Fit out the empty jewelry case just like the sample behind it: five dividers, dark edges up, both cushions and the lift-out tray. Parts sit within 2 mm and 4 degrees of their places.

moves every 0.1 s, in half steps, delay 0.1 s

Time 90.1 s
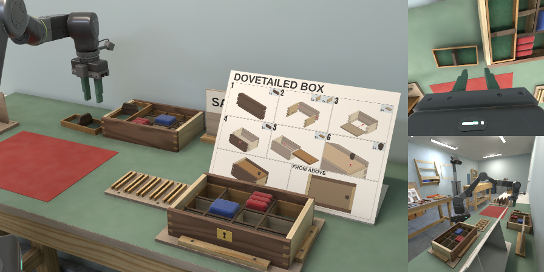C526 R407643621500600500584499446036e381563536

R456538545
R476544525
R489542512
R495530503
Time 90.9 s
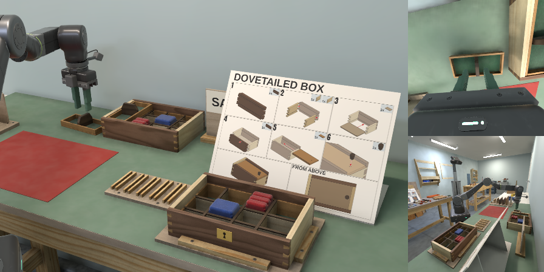C526 R399655630500600500584500446036e378573543

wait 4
R501496496
hold
hold
hold
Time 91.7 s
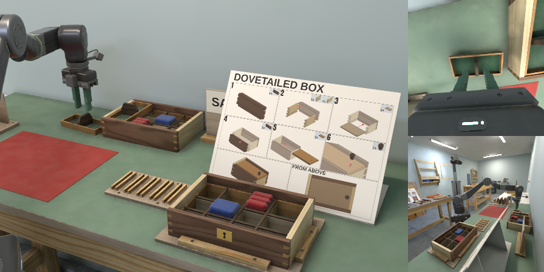C526 R399654630500600500584500446036e378573542

R499508496
R499518494
R499532494
R499542494
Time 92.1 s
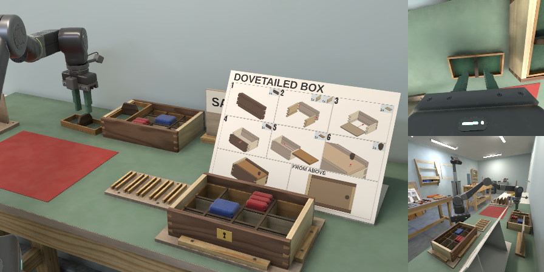C526 R399658629500600500584500446036e378573543

R499538496
R499524496
R499510498
R500502498
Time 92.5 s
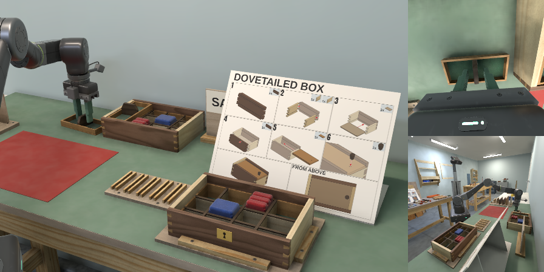C526 R399665629500600500584500446036e378575544

hold
R500498498500500500464
hold
hold
hold
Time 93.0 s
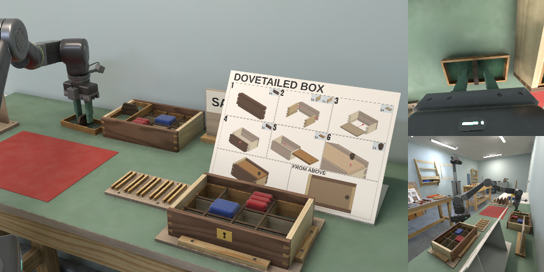C526 R399665629500600500584500446025e378575544

hold
hold
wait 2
R499490498
R499478498
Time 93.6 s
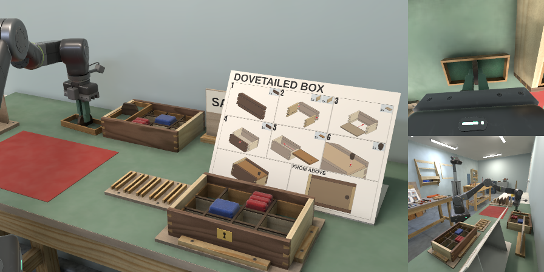C526 R399664629500600500584500446009e378575544

R499450498
R501422496
R504398493500502500500
R510392486
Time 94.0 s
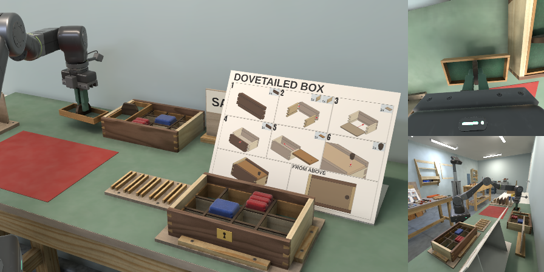C526 R399649629500600500584500446009e378570541

R523408471500506500500
R538432451500512500500
R558460429498518501500
R572480414498522501500
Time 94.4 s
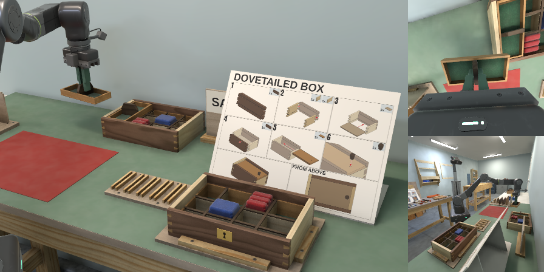C526 R407634619500600500579500439009e382558532

R578494405500526500500
R579498401498526500500
R581498402498526500500
R583500402498526500500
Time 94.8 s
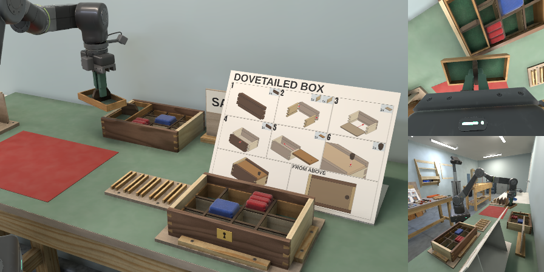C526 R425634599499600499566500425009e389546519

R581500400498524500500
R579500401498524500500
R581500402498526500500
R581500402498526500500
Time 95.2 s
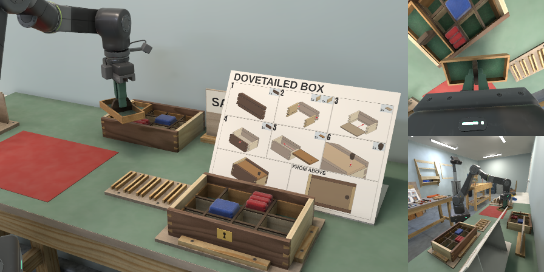C526 R443634578499600498550499414009e397539507

R581498402498526500500
R579498401498524500500
R581500402499524498500
R581500402499526498500
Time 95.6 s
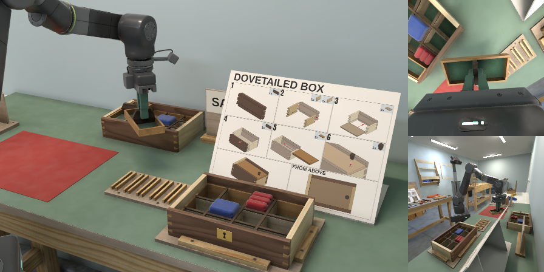C526 R461635557499600498533498406009e404536498

R579500401498526500500
R579500401498524500500
R579500401498524500500
R581500402498526500500
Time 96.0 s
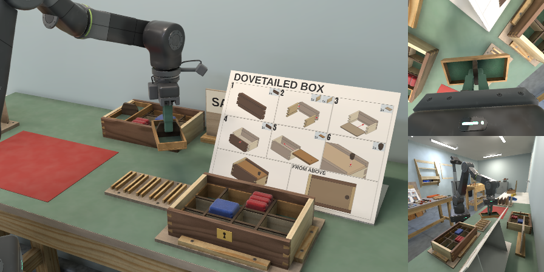C526 R478635536498600497515498401009e412535490

R581500402498526500500
R579500401499526498500
R579500401497524497500
R581500402496524499500
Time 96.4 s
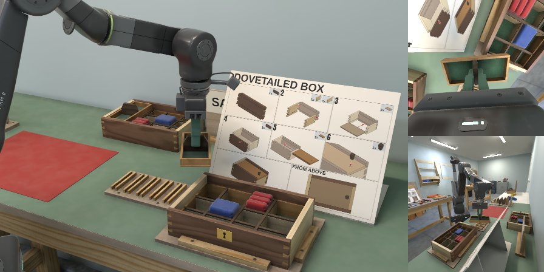C526 R496635515498600496496496400009e421537483

R580500404498526500500
R580500404499526498500
R579500401499524498500
R579500401499524498500
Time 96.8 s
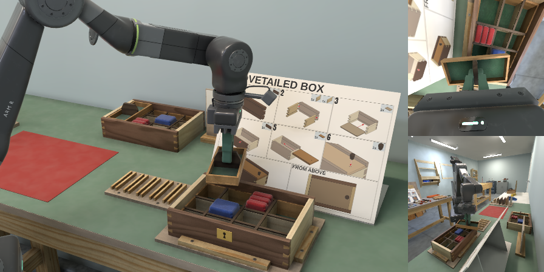C526 R514636495497600496477495403009e433541477

R578500403498526500500
R575502407498526500500
R566506419499522498500
R552510436499516498500
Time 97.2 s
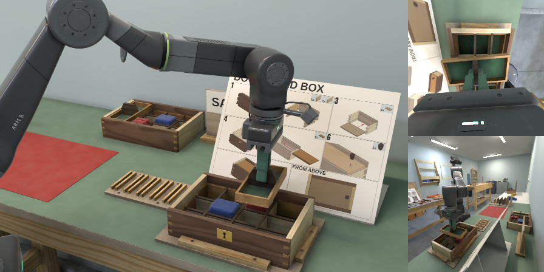C526 R531637475497600495459495409009e445549470

R532518462498510500500
R515528481
R504524493499502498500
R499514498
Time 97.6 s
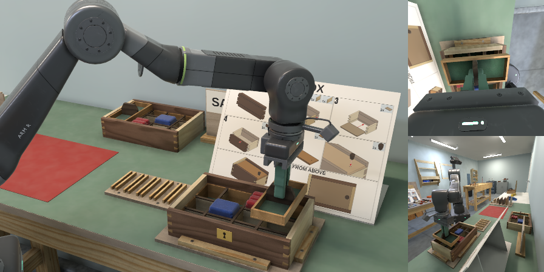C526 R536642469497600495455494411009e450554468

hold
hold
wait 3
R496498501
hold
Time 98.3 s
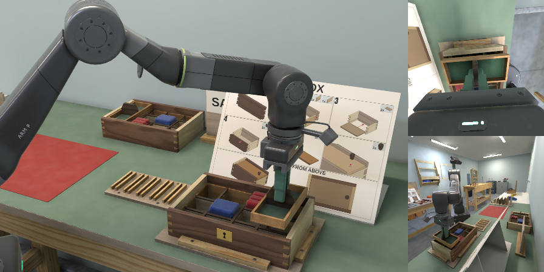C526 R535643469497600495455494411009e449553468

R498498501
hold
hold
R498508500
R498516501
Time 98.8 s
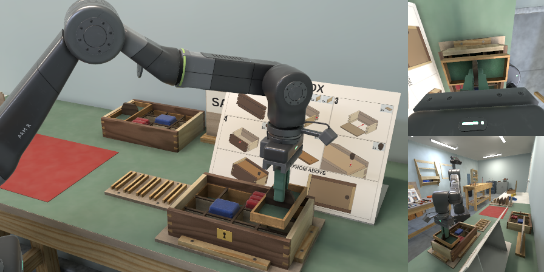C526 R535643470497600495455494411009e450554468

R499514504
R501506504
R500506502504500499500
R498510500507500496500
